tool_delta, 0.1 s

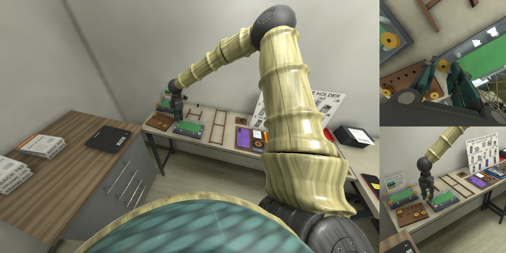R -81 596 672, 0 100 0, 41 0 -91, 31. Base. Head -19 46. Camera 664, 0 72 69, 100 0 0

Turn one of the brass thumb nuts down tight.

R490498499500500500499 B500500500 E501500
